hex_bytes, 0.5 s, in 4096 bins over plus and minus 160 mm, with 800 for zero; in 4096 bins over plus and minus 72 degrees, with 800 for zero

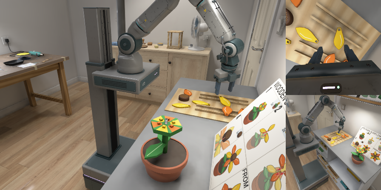R 404 368 864, 8 98 20, 96 -12 23, 63. Base. Camera 460, 0 41 91, 100 0 0

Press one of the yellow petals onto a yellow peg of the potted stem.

7FD8ED9307F58108546D6800800800
